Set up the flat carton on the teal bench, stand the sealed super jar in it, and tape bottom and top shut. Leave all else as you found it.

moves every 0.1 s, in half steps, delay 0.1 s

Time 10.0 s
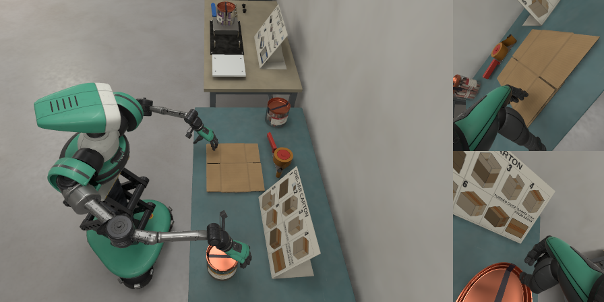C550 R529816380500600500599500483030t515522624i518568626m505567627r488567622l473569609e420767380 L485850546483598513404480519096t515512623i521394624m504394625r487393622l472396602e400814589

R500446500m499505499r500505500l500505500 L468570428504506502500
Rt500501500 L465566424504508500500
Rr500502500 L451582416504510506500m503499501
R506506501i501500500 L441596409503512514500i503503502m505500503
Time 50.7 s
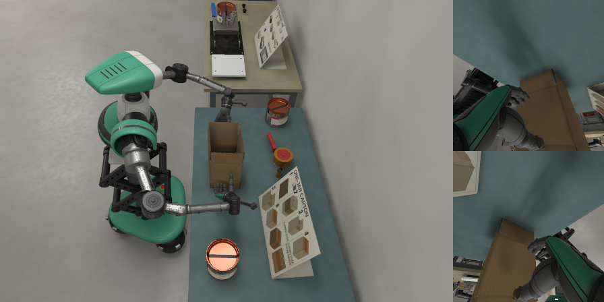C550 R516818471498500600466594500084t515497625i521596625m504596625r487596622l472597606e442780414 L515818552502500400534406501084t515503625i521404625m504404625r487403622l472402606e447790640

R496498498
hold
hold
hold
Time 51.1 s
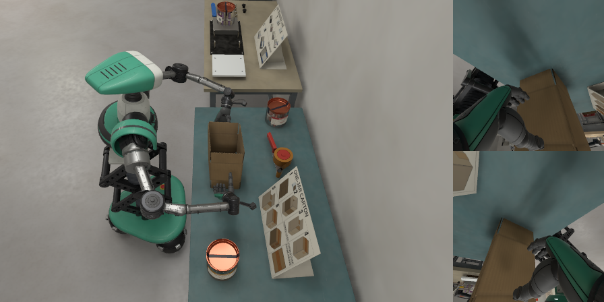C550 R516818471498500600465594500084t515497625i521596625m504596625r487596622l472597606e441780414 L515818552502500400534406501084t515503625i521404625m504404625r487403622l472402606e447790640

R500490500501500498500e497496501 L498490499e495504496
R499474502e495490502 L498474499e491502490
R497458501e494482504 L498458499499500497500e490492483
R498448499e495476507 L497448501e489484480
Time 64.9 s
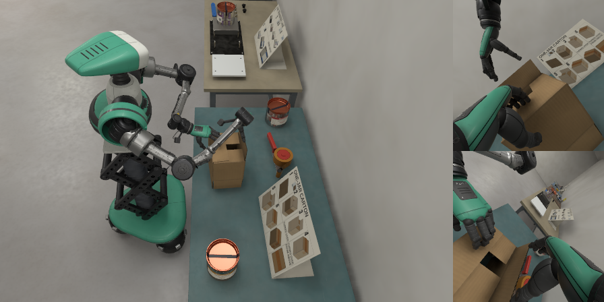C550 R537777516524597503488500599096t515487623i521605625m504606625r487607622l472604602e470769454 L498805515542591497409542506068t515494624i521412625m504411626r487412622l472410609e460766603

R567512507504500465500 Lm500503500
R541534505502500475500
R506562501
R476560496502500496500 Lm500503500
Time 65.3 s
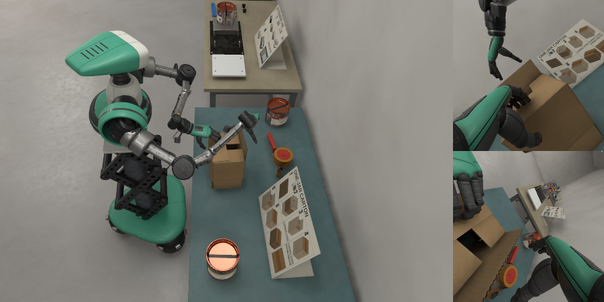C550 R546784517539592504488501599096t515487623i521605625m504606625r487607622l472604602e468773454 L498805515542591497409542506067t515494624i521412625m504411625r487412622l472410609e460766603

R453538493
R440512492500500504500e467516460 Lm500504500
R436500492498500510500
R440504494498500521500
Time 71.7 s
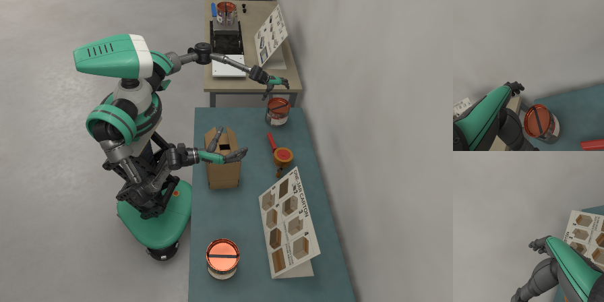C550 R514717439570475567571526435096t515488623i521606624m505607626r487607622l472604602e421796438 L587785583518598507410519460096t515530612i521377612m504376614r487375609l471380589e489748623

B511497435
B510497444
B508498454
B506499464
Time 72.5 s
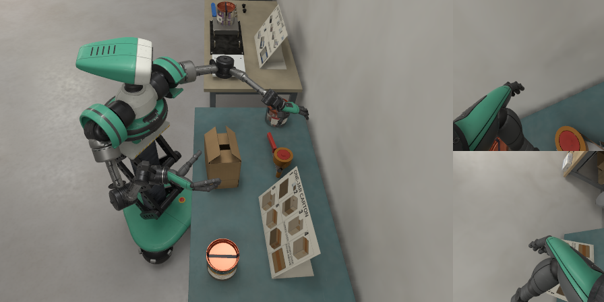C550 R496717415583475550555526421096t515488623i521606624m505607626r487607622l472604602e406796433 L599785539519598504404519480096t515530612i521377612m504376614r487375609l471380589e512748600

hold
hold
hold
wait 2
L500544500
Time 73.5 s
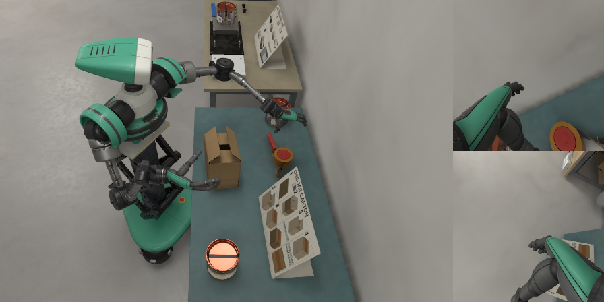C550 R496717415583475550555526421096t515488623i521606624m505607626r487607622l472604602e406796433 L599803539519598504404519480096t515530612i521377612m504376614r487375609l471380589e511755599

L499608497500500500500e502528481
L498606499
L500598500
L500562500500500500500
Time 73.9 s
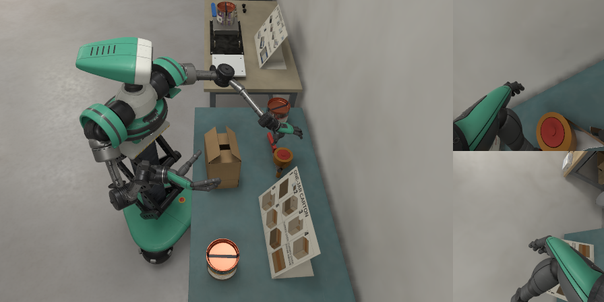C550 R496717415583475550555526421096t515488623i521606624m505607626r487607622l472604602e406796433 L599829539519598504404519480096t515530612i521377612m504376614r487375609l471380589e511762594

L500522500
hold
hold
hold
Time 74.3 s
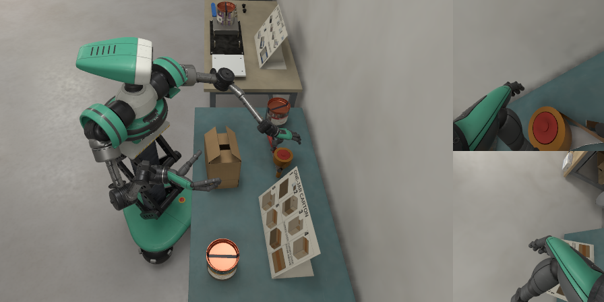C550 R496717415583475550555526421096t515488623i521606624m505607626r487607622l472604602e406796433 L599832539519598504404519480096t515530612i521377612m504376614r487375609l471380589e511763593

hold
L498526499r500501501
L496552498t500499500l500501501
L495566496t500496502i500502501m500501500
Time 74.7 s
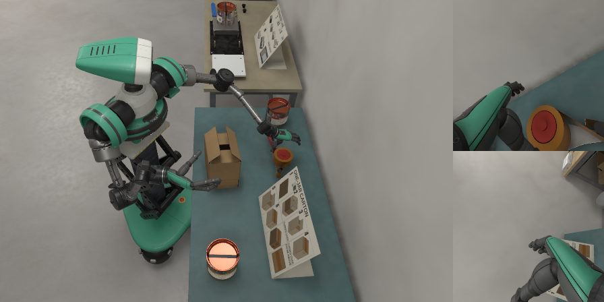C550 R496717415583475550555526421096t515488623i521606624m505607626r487607622l472604602e406796433 L599839539519598504404519480096t515530612i521377612m504376614r487376610l471380590e511765591

L495564496t500499501i500501501m500501501
L494556498t500498501
L496546498500498500500t500496502i500502501m500502500
L498536499t500501499i499500500m501500500
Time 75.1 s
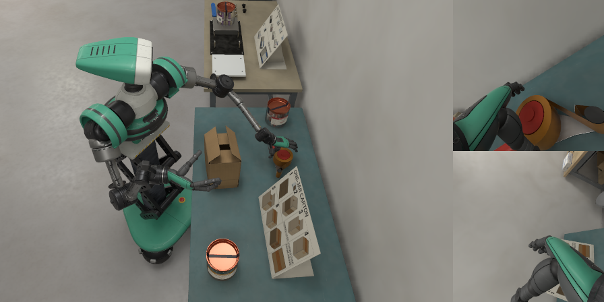C550 R496717415583475550555526421096t515488623i521606624m505607626r487607622l472604602e406796433 L598849538518598504404519480096t515527614i521378613m504377614r487376610l471381590e510771586

L498528499t500502499i500499500e500506485
L500514500m500499500
hold
Li500501500
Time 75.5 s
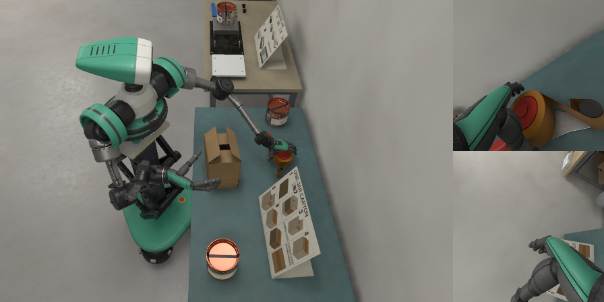C550 R496717415583475550555526421096t515488623i521606624m505607626r487607622l472604602e406796433 L598853538518598504404519479096t515529613i521377613m504377614r487376610l471381590e510772584

hold
Lt500497501i500505503m500503502r500502502l501502502
Lt500495503i500505504m500505504r500505504l501504504
Lt500496503
Lt500499501i500505503m500505503r500506504l500505504
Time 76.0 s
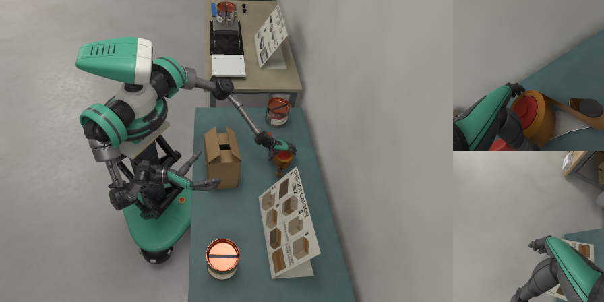C550 R496717415583475550555526421096t515488623i521606624m505607626r487607622l472604602e406796433 L598853538519598504404519479096t515525615i521382617m504381618r487380614l472384593e510772584

Lt501500500i500506504m500505504r500505504l500505504
Lt500499500m500505503r500505503l500505504
Lt500496502i500499500m500505503r500505503l500505504
Lt500496503i500499499m500505503r500506503l500505504
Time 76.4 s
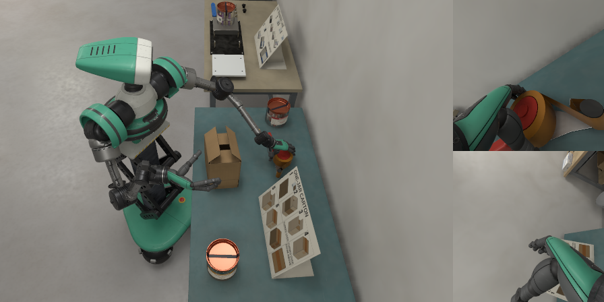C550 R496717415583475550555526421096t515488623i521606624m505607626r487607622l472604602e406796433 L598853538519598504404519479096t515523617i521385619m504388622r487387618l472391599e510771584

Lt500496503m500505503r500505503l500505503
Lt500496503m500499500r500505503l500506504
Lt500496502m500499499r500505502
Lt500494503r500505501l500502501
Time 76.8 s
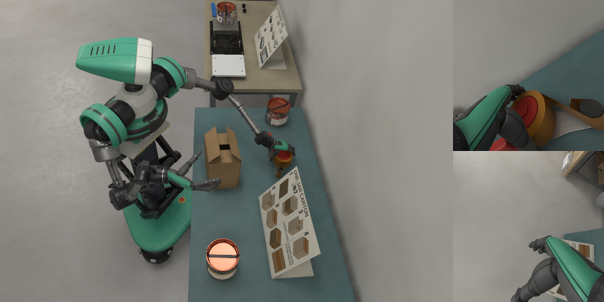C550 R496717415583475550555526421096t515488623i521606624m505607626r487607622l472604602e406796433 L598853538519598504404519479096t515519620i521384618m504388623r487392621l471397603e510772584

Lt500494503r500501500l501502501
Lr500499500l501504502
Lt500496502l500505502
Lt500487503i500507503m500504501r500501500l499494497
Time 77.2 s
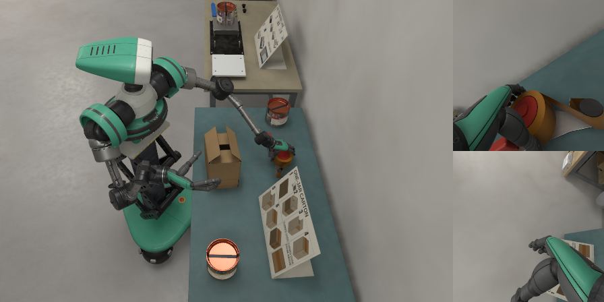C550 R496717415583475550555526421096t515488623i521606624m505607626r487607622l472604602e406796433 L598853538519598504404519479096t515514622i521384618m504387622r487392621l473403606e510772584

Lt501475504i499513504m500508501
Lt501466503i499518505m500511502r500504501
Lm500511502r501501500
Lt500472502
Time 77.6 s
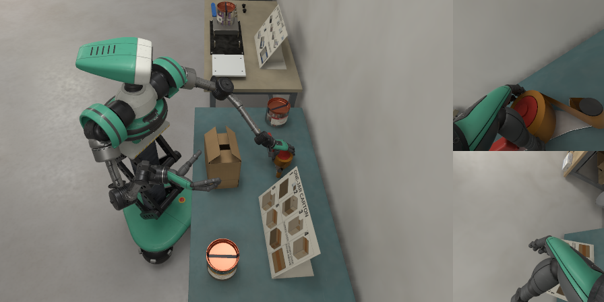C550 R496717415583475550555526421096t515488623i521606624m505607626r487607622l472604602e406796433 L598853538519598504404519479096t516507624i521387619m504389622r487393621l472395602e510772584

Lr501501501
Lt499472502i500517505r501506502
hold
L500496500r500504501
L500474500
L500446500
L500414500
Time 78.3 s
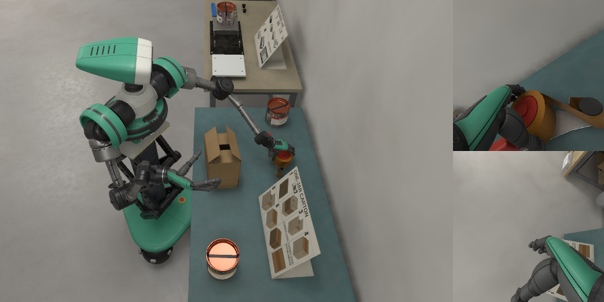C550 R497717415583476550555526421096t515488623i521606624m505607626r487607622l472604602e406796433 L598848538519598504404519479096t516507624i521387619m504389623r487393622l472395602e510770587

L500394500
L500384500
L498386499e504454532
L500388500e504456526
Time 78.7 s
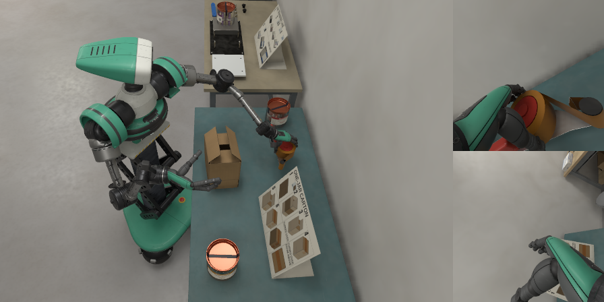C550 R496717415583475550556526421096t515488623i521606624m505607626r487607622l472604602e406796433 L598829538519598504404519479096t516507624i521387619m504389623r487393622l472395602e511761595

L500388500e502460520
L500386500t498472502r501502501e502464516
L498388499e502466512
L495394496r501503501e501472509
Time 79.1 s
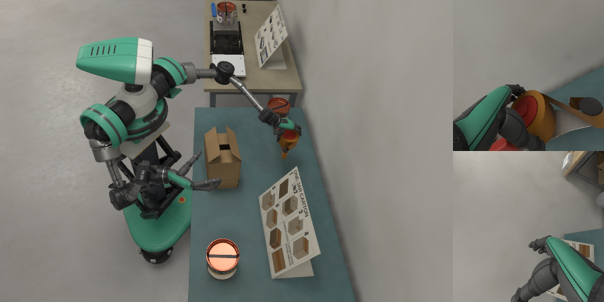C550 R496717415583475550555526421096t515488623i521606624m505607626r487607622l472604602e406796433 L598803538518598504404519479096t515507624i521387619m504389623r487393622l472395602e511753599

L491400490501502498500e504474502
L486412483506506496500e501476503
L479422478510512491500
L473432471514518487500
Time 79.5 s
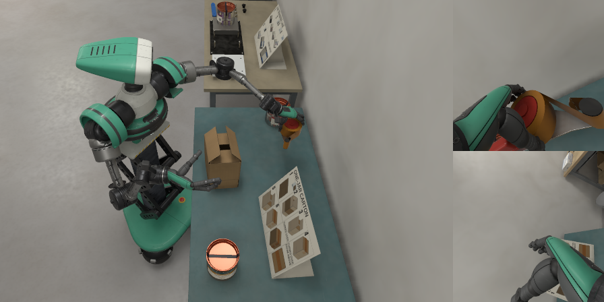C550 R497717415583475550555526421096t515488623i521606624m505607626r487607622l472604602e405796433 L595784535522597506404523484096t515507624i521387619m504389623r487393622l472395602e512748599

L467442464518524484500
L462452457519526482500
L459460454519526482500
L457460453521528481500
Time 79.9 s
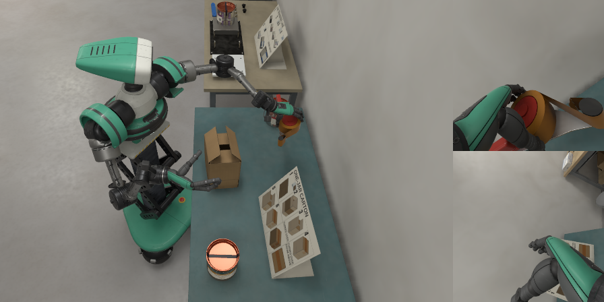C550 R496717415583475550556526421096t515488623i521606624m505607626r487607622l472604602e405796433 L589775528535593513406534503096t515507624i521387619m504389623r487393622l472395602e511747600

L457460453521528481500
L457462453519526482500
L457464453519526482500e504486495
L456462455520526483500e504486495
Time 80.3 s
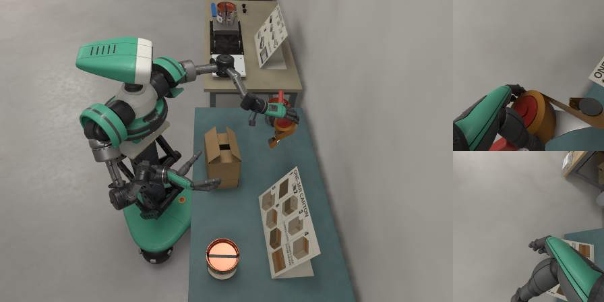C550 R496717415583475550556526421096t515488623i521606624m505607626r487607622l472604602e406796433 L580766517552583517416546530096t515507624i521387619m504389623r487393622l472395602e512745599

L458462456520526483500
L457462453519528482500
L456466455519528480500
L458468456519526480500
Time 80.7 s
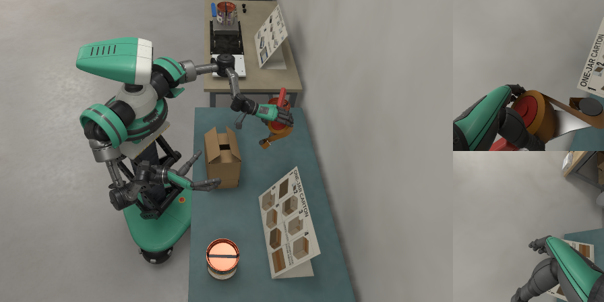C550 R496717415583475550555526421096t515488623i521606624m505607626r487607622l472604602e406796433 L573759508565574517429550550096t515507624i521387619m504389623r487393622l472395602e513744597

L458472456519526482500t498473502r501504501
L458476456519526482500
L458478456519528480500e503490493
L457482458519528480500e503488488
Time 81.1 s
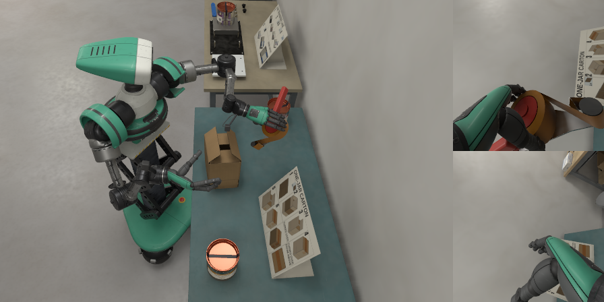C550 R496717415583475550555526421096t515488623i521606624m505607626r487607622l472604602e406796433 L564753499577562513448550569096t515507624i521387619m504389623r487394622l472395602e514743595

L457484458519526480500
L457490458519526482500
L460492457519526482500
L460496457520528483500
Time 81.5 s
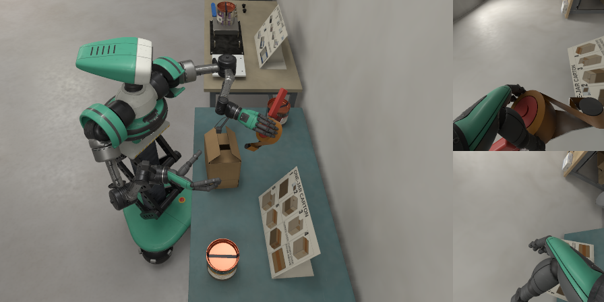C550 R496717415583475550555526421096t515488623i521606624m505607626r487607622l472604602e406796433 L556750489587549504471545584096t515507624i521387620m504390623r487394622l472395602e515742592

L459496459519528480500
L459496459519526480500
L459498459519526482500e504490485
L461498459519528482500e503486488
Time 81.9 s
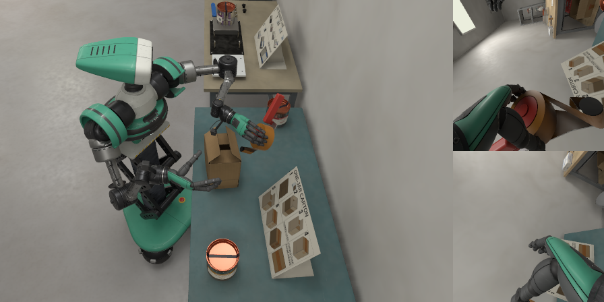C550 R496717415583475550555526421096t515488623i521606624m505607626r487607622l472604602e406796433 L548749479593536493494534594096t516507624i521387619m504390623r487394622l472395602e516741589

L461498459519528480500
L461498459519526480500t496473502i500516505
L461498459519526482500
L462498457519528482500
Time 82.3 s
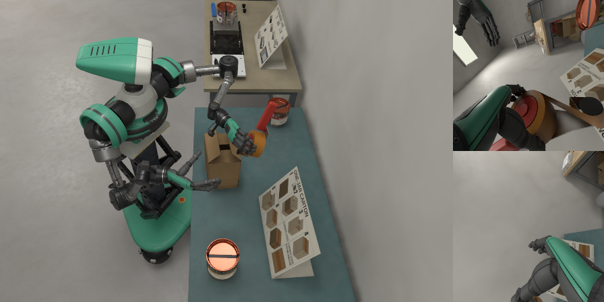C550 R496717415583475550555526421096t515488623i521606624m505607626r487607622l472604602e406796433 L540749469595525479517519597096t516507624i522387620m505389623r488394622l472395602e517739586

L461498459519528482500
L463496460519526482500
L463496460519526482500e502470479
L463496460519528480500e500468474
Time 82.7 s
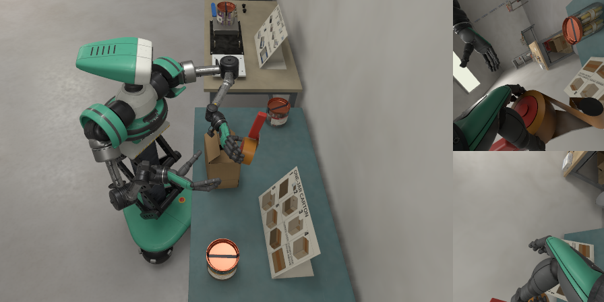C550 R496717415583475550555526421096t515488623i521606624m505607626r487607622l472604602e406796433 L532749460591516463537502593096t515507624i522387620m505389623r488394622l472395602e517735581

L461496459519528480500e500470474
L463498458519528482500
L465494459519526482500
L463498460519526482500
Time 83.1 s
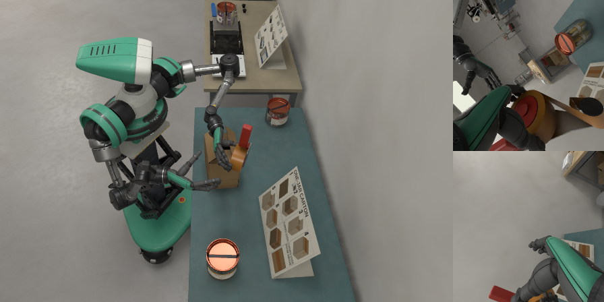C550 R496717415583475550555526421096t515488623i521606624m505607626r487607622l472604602e405796433 L523748450584510447554482582096t515507624i522387620m505389623r488394622l472395602e517728575

L461496459519528482500
L463496458519528482500
L468494462518524484500
L479496478511514489500
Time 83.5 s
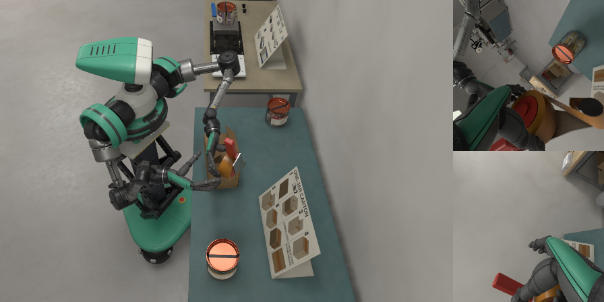C550 R496717415583475550555526421096t515488623i521606624m505607626r487607622l472604602e405796433 L515748440573508432565463566096t515507624i522387620m505389623r488393622l472395602e515719568

hold
L499498502
L501496503500500500500
Lt498474503i498516505m499512502r501504501
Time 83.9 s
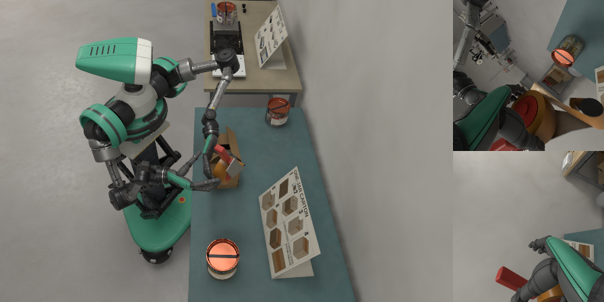C550 R496717415583475550555526421096t515488623i521606624m505607626r487607622l472604602e405796433 L513748438571508430567459562096t515507624i522387620m505389623r488393622l472395602e514717567

hold
hold
hold
L497496501
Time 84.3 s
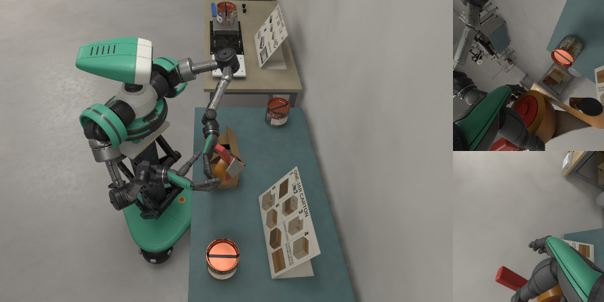C550 R496717415583475550555526421096t515488623i521606624m505607626r487607622l472604602e405796433 L513748438571508430567458562096t515507624i522387619m504389623r488393622l472395602e514717567

L496496500
hold
hold
hold
B499500502
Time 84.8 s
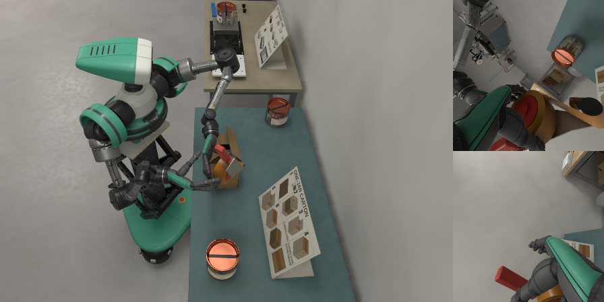C550 R496717415583475550555526421096t515488623i521606624m505607626r487607622l472604602e405796433 L513747438571508430567459562096t515507624i522387619m504389623r488393622l472395602e514717566

B498500510
B495500522
B492501535
B490501546
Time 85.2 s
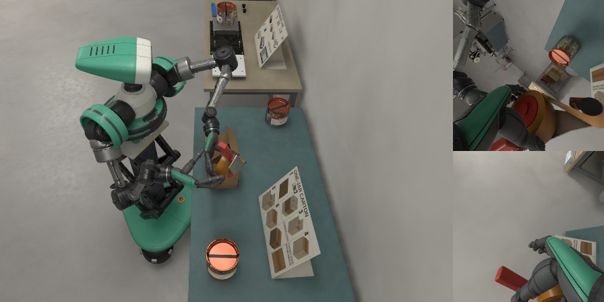C550 R503717423579475557562526426096t515488623i521606624m505607626r487607622l472604602e410796434 L518748448576508435561458567096t515507624i522387619m504389623r488393622l472395602e510717574

B488500555
Lt499475502i499517505r501505501 B486500563
B484501570
B483501575
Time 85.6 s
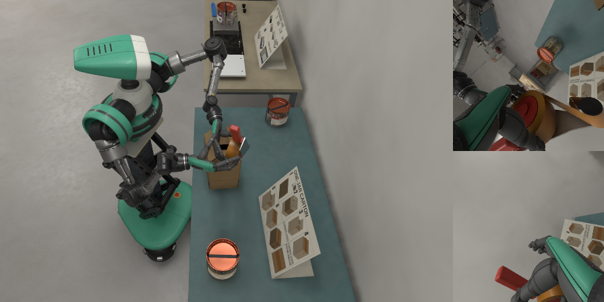C550 R514717443568475569573526437096t515488623i521606624m505607626r487607622l472604602e422796439 L525748470586508449550459576096t516507624i522387620m504389623r488394622l472395602e495717595

B483500578
B483500579
B483500578
Lt496475502r501503501 B483500575
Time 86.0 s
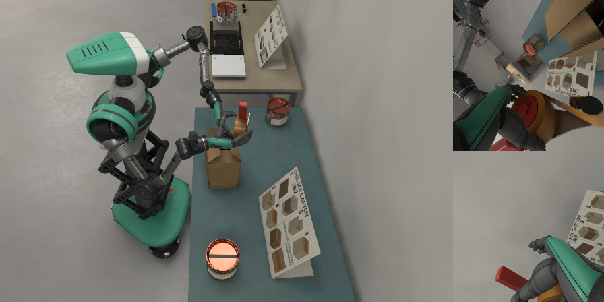C550 R525717477548475584587526458096t515488623i521606624m505607626r487607622l472604602e435796448 L528748506596508473528459587096t516507624i522387620m504389623r488394622l472395602e470717616

B484500570
B486501563
Lr501505501 B488501555
B490501545
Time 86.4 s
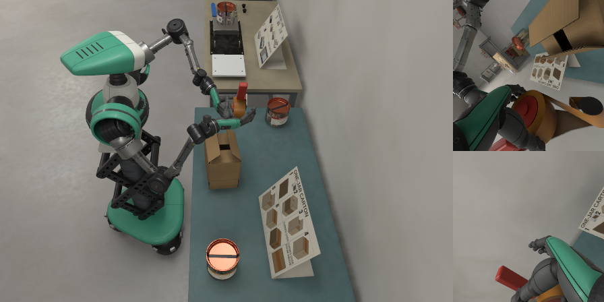C550 R527716502532475591593526474096t515488623i521606624m505607626r487607622l472604602e444796458 L525747531599508490512459590096t516507624i522387620m504389623r488394622l472395602e447717630

B492500535
B495500523
B498500511
hold
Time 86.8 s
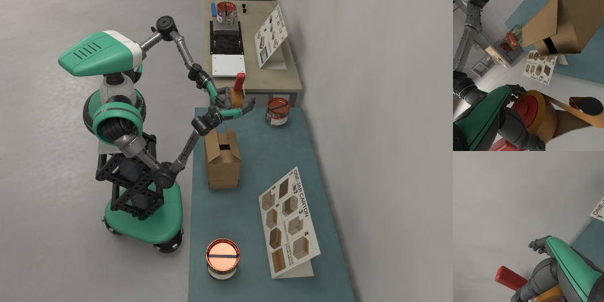C550 R526716510527475593594526480096t515488623i521606624m505607626r487607622l472604602e448796462 L523747538600508496507459591096t516507624i522387620m504389623r488394622l472395602e437717633

hold
hold
hold
hold
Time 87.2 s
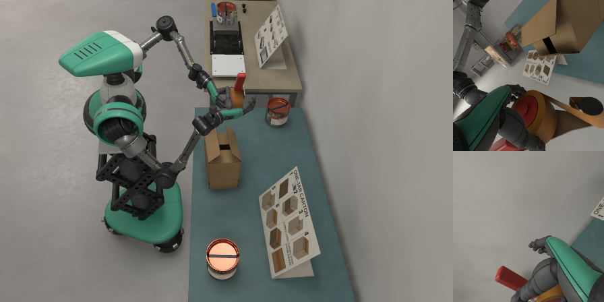C550 R527717510527475593594526480096t515488623i521606624m505607626r487607622l472604602e448796462 L523748538600508496507459591096t516507624i522387620m504389623r488394622l472395602e437717633

R505464519499500502500
R515432541500502504500
R519432558
R519452567
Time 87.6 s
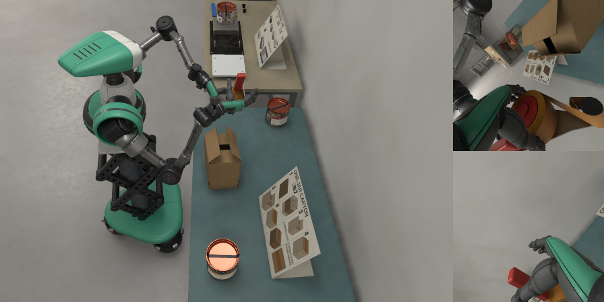C550 R530706517528476593594528479096t515488623i521606624m505607626r487607622l472604602e457788465 L523747538600508496507459591096t516507624i522387620m504389623r488394622l472395602e437716633

R520468571
R520476571
R518482564
R515484556e518476519
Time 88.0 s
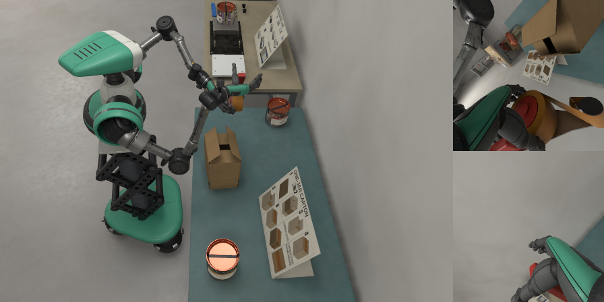C550 R534701532528476593594528479096t515488623i521606624m505607626r487607622l472604602e463782474 L523747538600508496507459591096t516507624i522387620m504389623r488394622l472395602e437717633

R510488543e514476502
R506492531e512482498 Lt495475502m500511501r501504501
R507494525e509486504
R506494522
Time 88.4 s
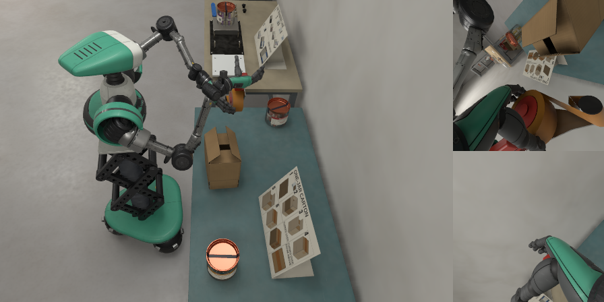C550 R537699540528476593594528479096t515488623i521606624m505607626r487607622l472604602e466778475 L523748538600508496507459591096t517507624i521387620m504390623r487394622l472395602e437717633

R502494516
Lt492475502
hold
Lt490475502i501516505
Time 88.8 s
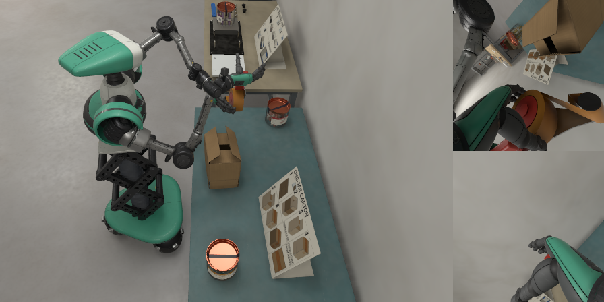C550 R537698542528476593594528479096t515488623i521606624m505607626r487607622l472604602e467777476 L523747538600508496507460591096t518507624i520387620m504390623r487395622l472395602e437717634

hold
Rt516506502i500506497m499503499r500501500 Lt488475502m501511502r502503501
R499498502t546537498i502518491m499515497r500508497l499502499
Rt559567481i504531480m500527492r498516493l496506496
Rt540588461i505529478m500537482r497524488l492512490
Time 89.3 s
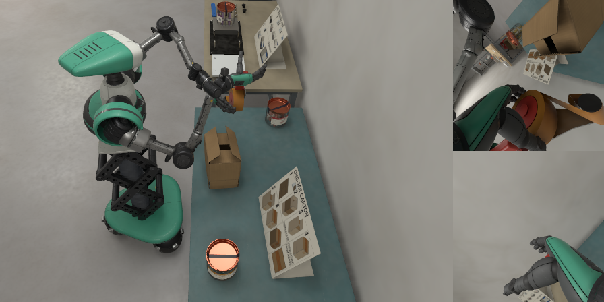C550 R537698542528476593594528479080t571534615i524630610m504628620r486619617l470607600e467777476 L523747538600508497506460592096t516508624i521388620m504391624r487395622l472395602e437717634

Rt499582454i503517485m501526484r496525484l491514488 Lt489474502m501510501
Ri502507492l492513486
Rt483523487m500508493r498510491l496505494
Rt491505499i500482512m500497503l498502497
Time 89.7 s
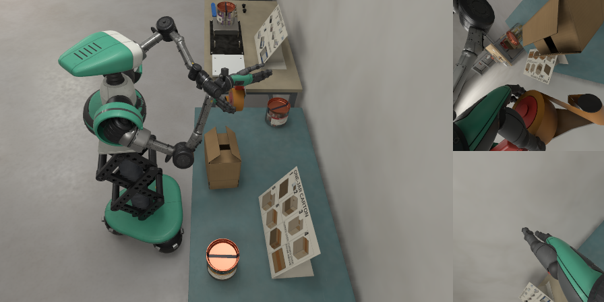C550 R537698542528476593594528479030t562600576i526639602m505650606r483640603l462619590e467777476 L523747538600508497506460592096t516508624i521388620m504390624r487395622l472395602e437718634

Rt498492509i497433514m500449522r501477514l500493505
Rt493480518i494406482m501400502r505422513l505457514
Rt482470521i495427449m501403458r507399474l514425492
Rt476474516m500443441r506428441l516430458
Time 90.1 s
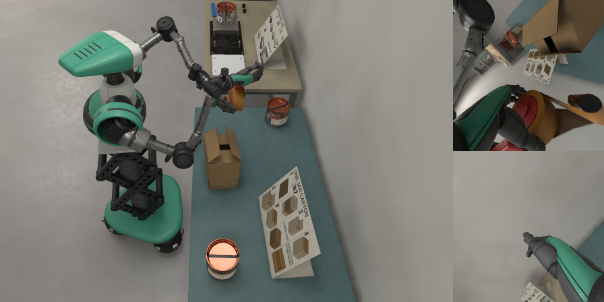C550 R537698542528476593594528479000t552582594i521545590m505554608r488564613l462570606e467777476 L523747538600508497506460592096t515508624i521388620m504390624r487395622l472395602e437718634

Rt483484508m500485461l517467449
Rt493493502i500500494m500499488l504497467
Rt497497500i500500496m500500494r500500494l499501489
Rt498497501m500501495r499501496l499502492 L498500499t494480502i501511504m500507501
